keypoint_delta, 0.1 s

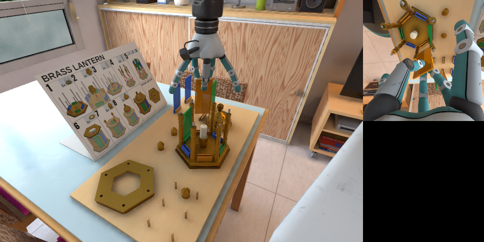R 62 267 561, 1 100 0, -1 0 100, 3, tips 0 -8 146, 93 -31 143, 6 8 147, -6 8 147, -93 -31 143. Camera 488, -1 58 82, 100 1 0

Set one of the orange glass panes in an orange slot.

R500509498500501504500501495t500504498i500500500m496496497r504495496l499500500
